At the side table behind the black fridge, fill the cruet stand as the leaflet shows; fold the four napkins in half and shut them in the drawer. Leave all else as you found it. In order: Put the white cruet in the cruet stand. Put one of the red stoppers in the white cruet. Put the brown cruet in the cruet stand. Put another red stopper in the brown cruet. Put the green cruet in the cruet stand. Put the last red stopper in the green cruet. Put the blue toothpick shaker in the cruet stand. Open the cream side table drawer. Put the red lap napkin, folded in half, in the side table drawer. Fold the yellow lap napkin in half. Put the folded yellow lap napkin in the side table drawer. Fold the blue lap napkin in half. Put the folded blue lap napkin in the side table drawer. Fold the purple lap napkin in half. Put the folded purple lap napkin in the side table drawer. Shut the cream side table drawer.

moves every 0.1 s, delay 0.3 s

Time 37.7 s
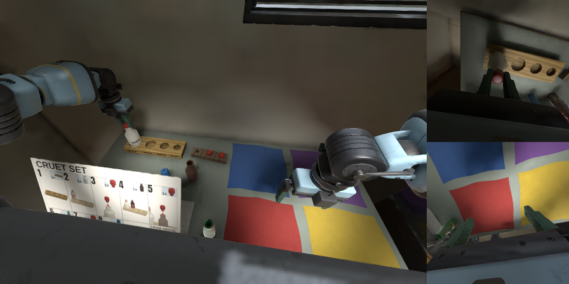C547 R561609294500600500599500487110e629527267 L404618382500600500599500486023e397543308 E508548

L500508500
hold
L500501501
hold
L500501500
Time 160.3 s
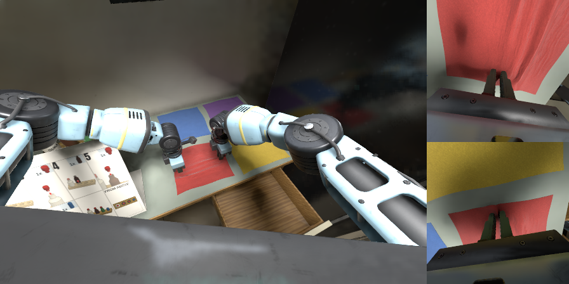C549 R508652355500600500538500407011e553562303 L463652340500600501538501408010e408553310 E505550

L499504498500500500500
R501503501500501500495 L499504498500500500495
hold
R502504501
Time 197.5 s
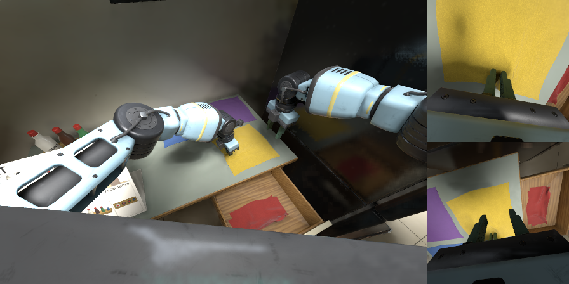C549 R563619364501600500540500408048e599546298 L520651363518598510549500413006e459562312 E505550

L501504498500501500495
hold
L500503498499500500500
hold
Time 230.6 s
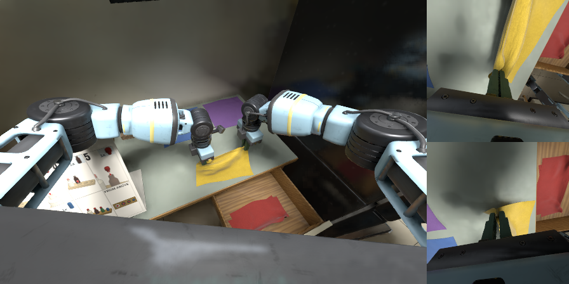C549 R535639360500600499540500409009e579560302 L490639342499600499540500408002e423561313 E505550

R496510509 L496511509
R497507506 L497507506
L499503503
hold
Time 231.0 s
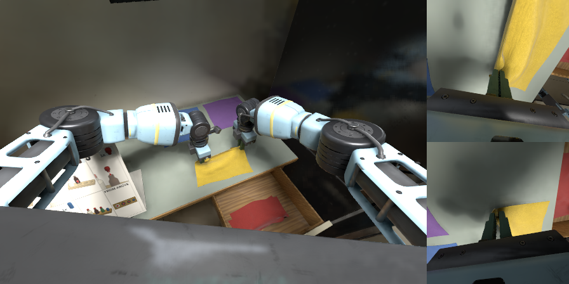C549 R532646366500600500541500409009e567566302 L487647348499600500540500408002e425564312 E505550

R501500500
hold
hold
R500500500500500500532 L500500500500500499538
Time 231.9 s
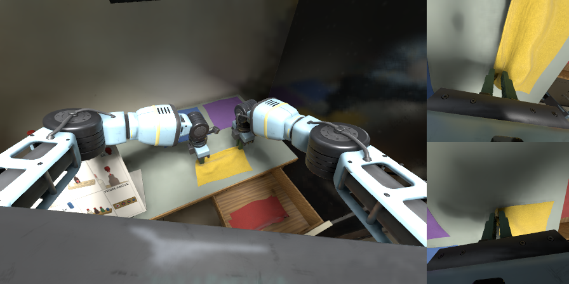C549 R532648367500600500541500409009e565566302 L486648349500600500540500408030e425565312 E505550

hold
hold
hold
hold
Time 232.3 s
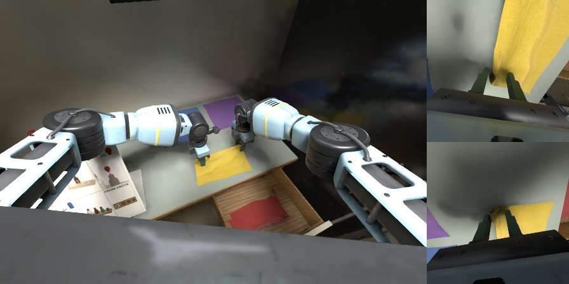C549 R532648367500600500541500409041e565566302 L486648349500600500540500408040e425565312 E505550

R500496500 L500496500e500494502
R500492500 L500492499
R500485499 L499486499
R500481497 L499482497
R503482488500502500500 L500481491500501500500
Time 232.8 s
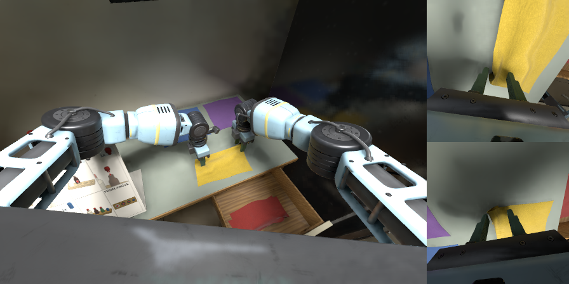C549 R532646367500600500541500409041e567565302 L486646349500600500540500408040e425563313 E505550

R506487478500503500500 L501484481500503500500
R509493472500503500500e536485497 L501490474500504500500
R509497469500504500500 L501496471500504500500
R508500468499504500500 L500501470500504501500
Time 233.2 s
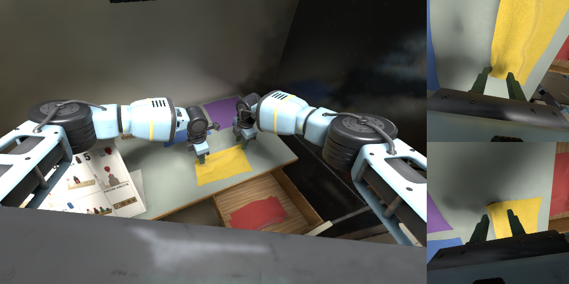C549 R533639361500600500538500408041e578559302 L486639344500600500539500408040e421559313 E505550

R508502470499503500500 L501503471499504500500
R506508480500502500500 L501509480e498502499
R503515489500502500500 L500515490
R501516495 L500514497
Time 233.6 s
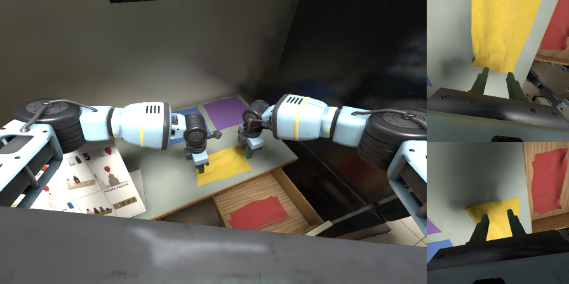C549 R537638348500600500533500406041e591555300 L487638332500600500533500405040e417559312 E505550

R500511499 L499511500
R500505500
hold
L501500500
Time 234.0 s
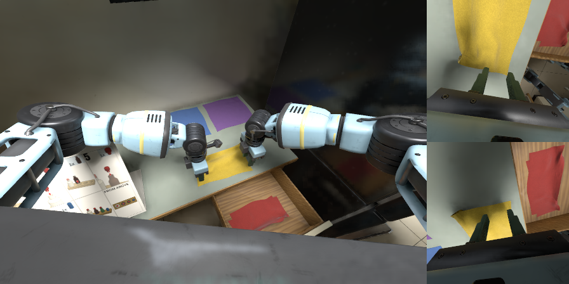C549 R538644345500600500532500405041e592558299 L487644329500600500532500405040e417561311 E505550

hold
hold
hold
R500506500 L499506500
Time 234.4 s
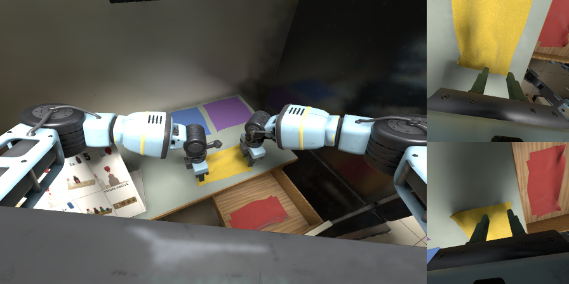C549 R538644345500600500532500405041e592558299 L487644329500600500532500405040e417561311 E505550

R499511500 L499512500501500501500
R499514500499499500500 L500514500
R500512501 L500512501
R501508500 L500508500500501500500
hold
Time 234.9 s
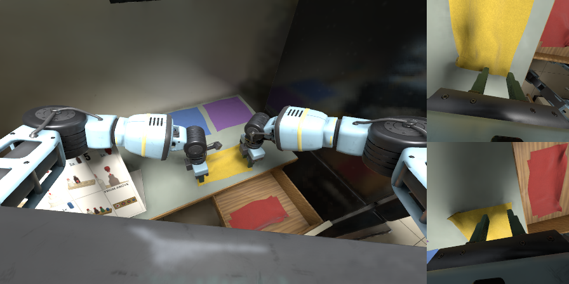C549 R537647345500600500532500405041e591560299 L487647329499600500532500405040e418563311 E505550

R500500500
hold
hold
hold
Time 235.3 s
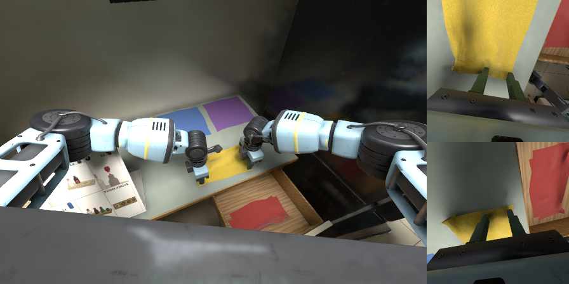C549 R538650345500600500533500405041e590562299 L487650329499600500531501405040e419565311 E505550

L500500501
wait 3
R500501500
R500503500 L500502500
R500504500 L500503500
R500504500 L500503500
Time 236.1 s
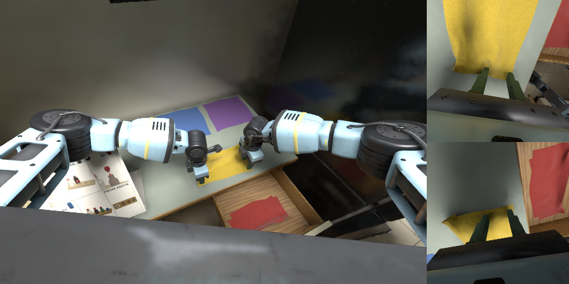C549 R538650345500600500533500405041e590562299 L487650330499600500531501405040e419565311 E505550

R500503500 L500503500
R500503500 L500504500
R500503500 L500504500
R500504500
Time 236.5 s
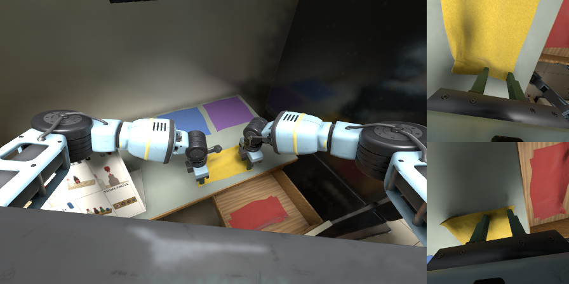C549 R538652345500600500532500405041e590563299 L487651330499600500531501405040e419565311 E505550

L500503500
hold
hold
R500503500
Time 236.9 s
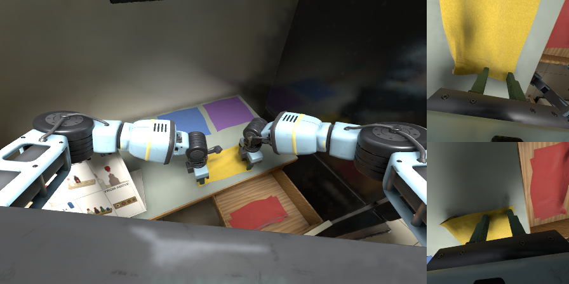C549 R538652346500600500532500405040e589563299 L487652330499600501531501405040e419566311 E505550

hold
hold
R500503500500500500495 L500503500499500500495
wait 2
R500503500500500501497
R500502500500500501494 L500502499499500500495
hold
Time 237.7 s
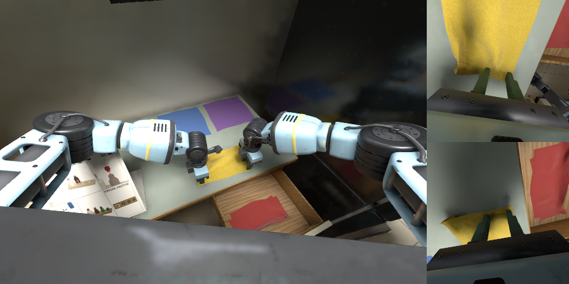C549 R538652345500600500532500405036e589563299 L487652330499600501532501405035e419566311 E505550

R500503500 L500503499
hold
R500503500500500500495 L500503499500500500495
hold
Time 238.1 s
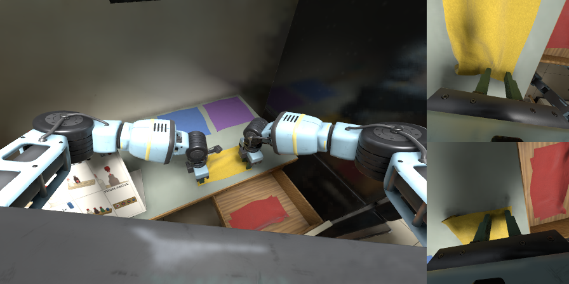C549 R538652345500600500532500405031e590563299 L487652330499600501532501405030e419566311 E505550

R500503501500500500497
hold
R500503500500500500497 L500504499499500500495
hold
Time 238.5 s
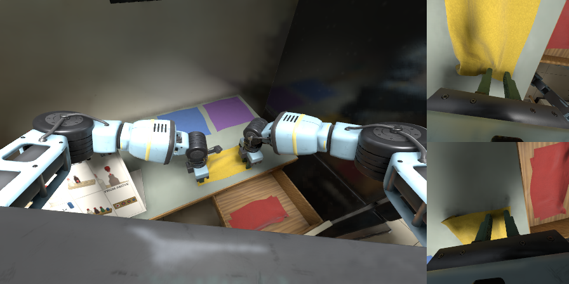C549 R538652345500600500532500405023e590563299 L487652330499600502532502405025e419566311 E505550

R501503500500500500497 L499503499499500500497
hold
R500503500500500500497 L500503499499500500497
hold
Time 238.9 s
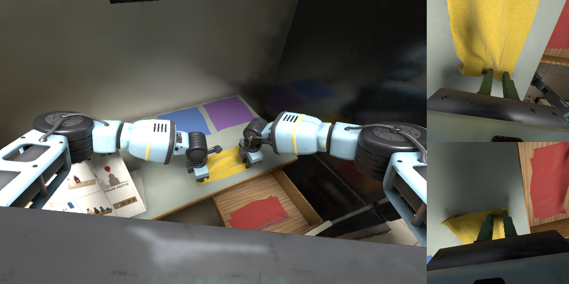C549 R537652345500600500532500405018e590563299 L487652330499600501532501405018e419566311 E505550

R500503501500500500497 L499504499499500500497
hold
R501503500500500500497 L499504499499500500497
hold
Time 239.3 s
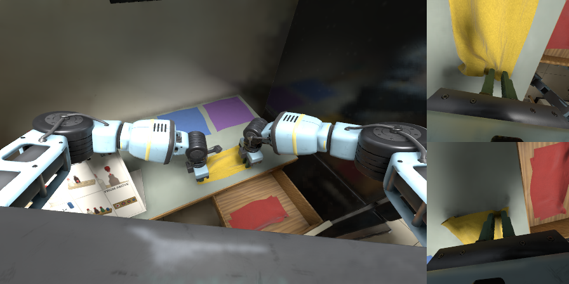C549 R537652345500600500532500405014e590563299 L487652330500600501532501405013e419566311 E505550

R501503500500500500497 L499503498499500500497
hold
R501503501500500500497 L499504499500500501497
hold
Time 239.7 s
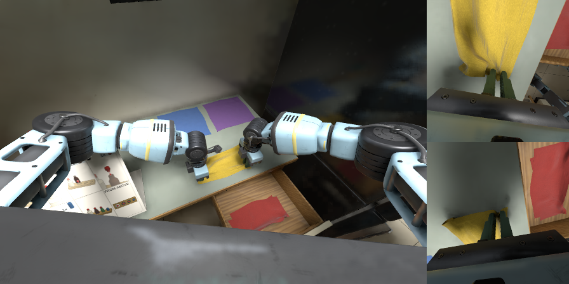C549 R537652345500600500532500405007e590563299 L487652330500600501532501405007e419566311 E505550

R500500500500500500505 L500500501500500500505
hold
hold
hold
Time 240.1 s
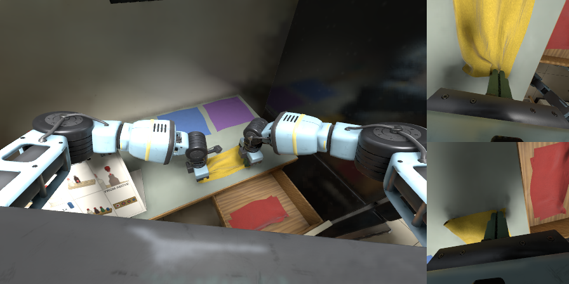C549 R537652345500600500533500405004e590563299 L487652330500600501532501405004e419566311 E505550

hold
L500501499
R500501500
hold
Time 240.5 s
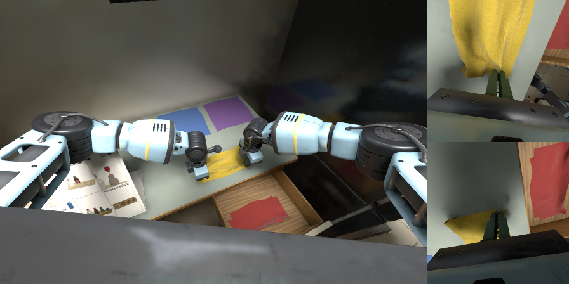C549 R537652345500600500533500405004e590563299 L487652330500600501532501405004e419566311 E505550

R500501500500500500497 L500501500500500500497
R500502500
R500503500500500500504 L500502500
L500503500500500500505
R500503500500500500495 L500503500
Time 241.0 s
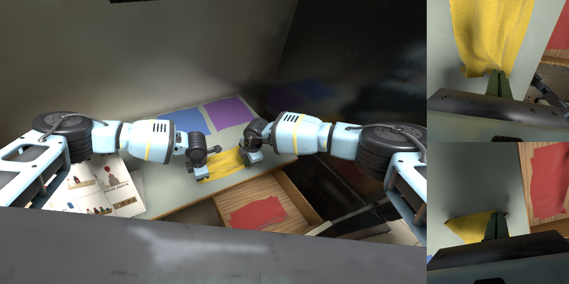C549 R537652345500600500532500405002e590563299 L487652330500600501532501405002e419566311 E505550

L499503500499500500495
hold
hold
hold
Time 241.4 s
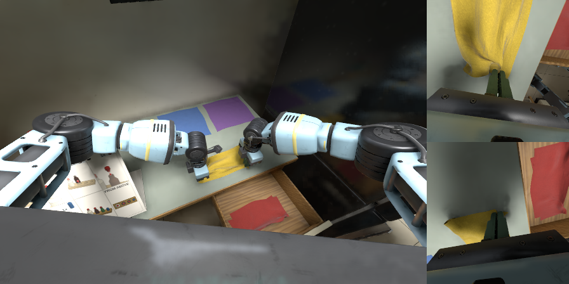C549 R537652346500600500532500405002e590563299 L487652331500600501532501405002e419566311 E505550

hold
R500502500
L499502499
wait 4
R500499500 L500499500
R500494500 L500494499
R500487500 L500486499
R501481500 L500480499500501501500
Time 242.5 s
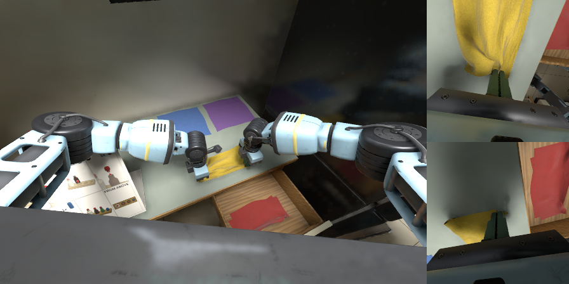C549 R537652345499600500532500405002e590563299 L487652330500600501532501405002e419566311 E505550

R504477498 L503476497499500501500
R507474496 L507474494
R510474494500498499500 L512474491500498501500
R513475492 L515475488500498501500
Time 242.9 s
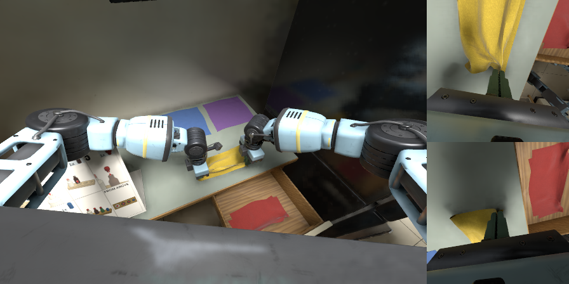C549 R538645345499600500532500405002e593558299 L487645330500600501532501405002e418562311 E505550

R515476491499498500500 L516477486500498500500e510487504
R515476491499497500500 L516477487500497500500e510487504
R514476491500497500500 L516477487499497500500e511488504
R514477491500497500500 L515478487499498500500
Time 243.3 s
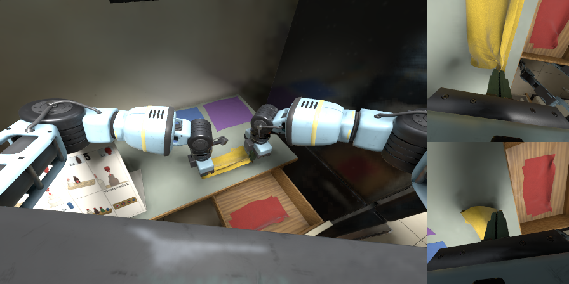C549 R542634342500600500534500406002e601551296 L493633326499600500534501406002e421557313 E505550

R512479493499498500500 L513480489500498500500
R510483494499498500500 L511483491500498500500
R508489495 L508488493
R505492498 L506493496
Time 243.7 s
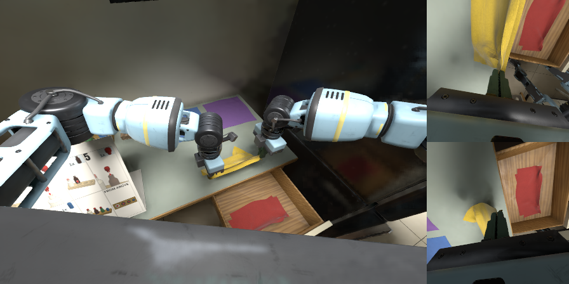C549 R549623339500600501538501408002e608545292 L500623320500600500538500407002e425552315 E505550

R502496499 L503497498
hold
hold
hold
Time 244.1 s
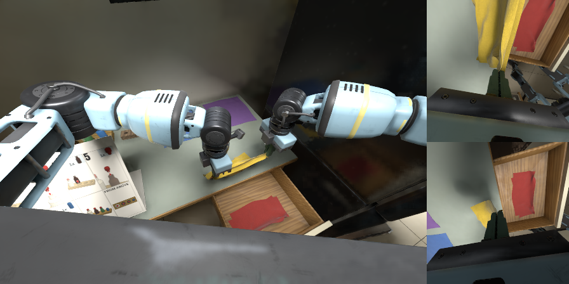C549 R552618337500600500540500408002e611543291 L503619318500600500539500408002e428550315 E505550

hold
L500500500500499501500
hold
L500500500500500500500
hold
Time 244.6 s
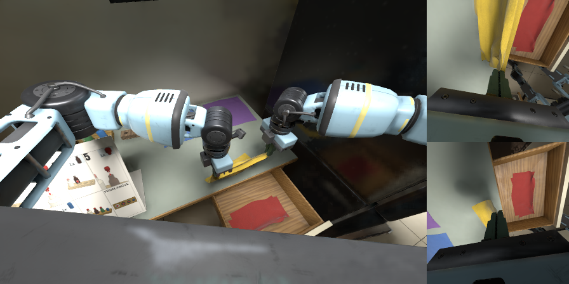C549 R552618337500600500540500408002e611543291 L503618317500600500539500408002e428550315 E505550

hold
hold
Re503514498
Re504524497
